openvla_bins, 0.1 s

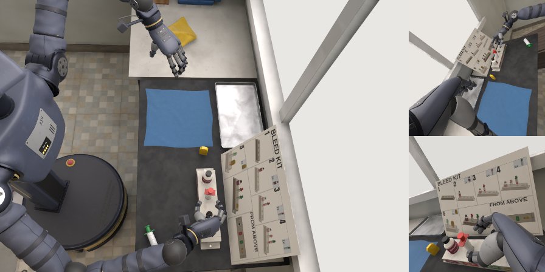R 15 236 1069, -2 -49 87, 99 9 7, 47, tips 15 16 124, 23 78 126, 6 77 125, -10 40 66, -21 39 59. L -136 -248 1073, -11 44 89, -77 -60 21, 96, tips 15 12 123, 21 -106 124, 4 -106 125, -13 -107 122, -28 -104 102. Base. Camera 1995, 11 -44 -89

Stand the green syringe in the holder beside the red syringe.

121 132 126 115 129 123 122 128 128 128 128 128 128 128 128 128 128 128 128 128 128 128 128 128 128 128 128 128 255 128 128 128 128 128 128 128 128 128 128 128 128 128 128 128 128 128 128
